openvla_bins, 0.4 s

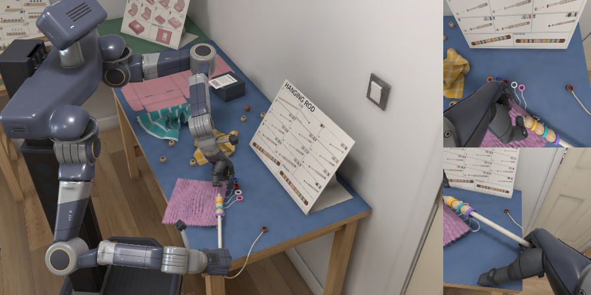R -12 352 1433, 1 43 90, 98 -17 7, 36, tips 60 -13 115, 21 42 62, 5 33 87, -10 37 59, -15 24 69. L 5 133 1565, -2 100 8, -53 6 -85, 19, tips 17 -23 106, 17 -71 107, 7 -43 74, -10 -40 66, -21 -39 59. Base. Camera 1953, -2 -78 -63

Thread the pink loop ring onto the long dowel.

128 128 128 128 128 128 95 128 128 128 128 128 128 128 128 128 128 128 128 128 128 128 146 135 144 184 137 126 52 128 128 128 128 128 128 128 128 128 128 128 128 128 128 128 128 128 128
